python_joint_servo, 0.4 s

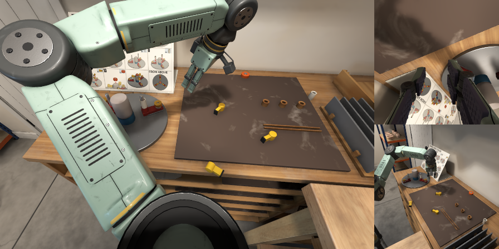R joints -44 116 76 110 80 106 58, 686 -49 1007, 23 32 -92, -82 57 0, 36. Torso joints 613. Camera 232 -4 1337, 63 -4 -78, -6 -100 0
arm.servo_j([-0.772, 2.030, 1.332, 1.924, 1.401, 1.844, 1.017])
arm.gripper.move(0.036)
torso.move(0.613)

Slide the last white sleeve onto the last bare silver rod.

arm.servo_j([-0.497, 2.009, 1.421, 1.694, 1.291, 1.847, 0.740])
